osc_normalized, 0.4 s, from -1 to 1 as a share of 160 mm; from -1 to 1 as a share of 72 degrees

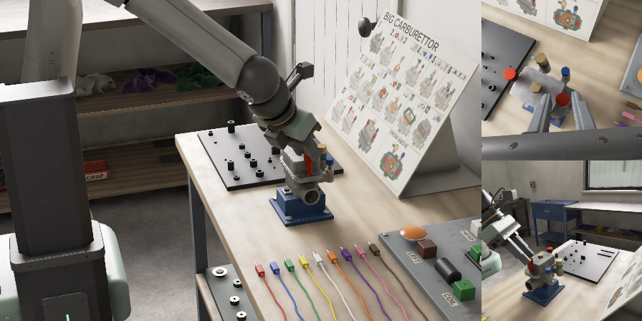R -10 -471 1003, 31 -50 -81, -86 -51 -1, 27. Camera -1285 -23 1649, 87 -22 -44, -26 -96 -3

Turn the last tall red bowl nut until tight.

[0.004, -0.011, -0.003, 0.178, 0.110, 0.002, 0.51]
